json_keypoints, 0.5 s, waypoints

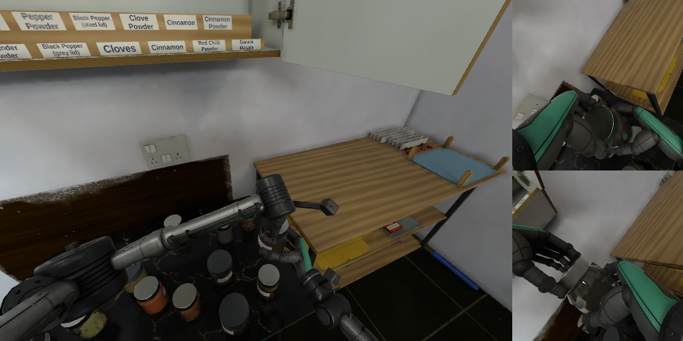R 440 -43 967, 42 91 -1, 91 -42 1, 71, tips 16 3 124, 20 89 125, 4 89 125, -12 90 122, -28 90 109. L 436 -53 1036, -1 4 -100, -99 13 2, 66, tips 15 -7 125, 21 -87 125, 4 -87 125, -13 -81 122, -27 -83 109. Base. Head 0 36. Camera 94 0 1468, 81 0 -59, 0 -100 0
{"right": {"points": [388.7, -151.6, 967.4, 398.6, -23.7, 966.3, 480.7, -62.2, 967.2], "thumb": [15.9, 3.0, 124.4], "index": [19.8, 88.8, 125.1], "middle": [3.6, 88.6, 125.4], "ring": [-12.2, 89.7, 121.8], "little": [-28.4, 90.3, 108.9]}, "left": {"points": [437.7, -57.9, 1156.3, 393.7, -47.4, 1037.2, 478.6, -58.2, 1035.7], "thumb": [14.8, -6.7, 124.7], "index": [20.9, -87.3, 125.5], "middle": [3.6, -87.3, 125.0], "ring": [-12.8, -81.3, 121.9], "little": [-27.1, -83.0, 109.1]}, "base": [0.0, 0.0, 0.000], "head": [-0.001, 0.620]}

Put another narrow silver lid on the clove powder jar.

{"right": {"points": [388.6, -151.6, 966.9, 405.1, -26.8, 965.9, 473.8, -59.1, 966.7], "thumb": [17.2, 52.0, 114.4], "index": [19.7, 63.1, 122.5], "middle": [4.2, 74.6, 123.6], "ring": [-11.6, 82.2, 121.8], "little": [-27.9, 88.5, 109.8]}, "left": {"points": [437.3, -58.1, 1151.1, 400.7, -48.6, 1031.8, 471.0, -57.6, 1030.6], "thumb": [17.8, -49.7, 115.0], "index": [19.8, -58.2, 121.5], "middle": [4.8, -72.0, 122.2], "ring": [-12.7, -80.8, 121.9]}, "base": [0.0, -0.1, 0.000]}
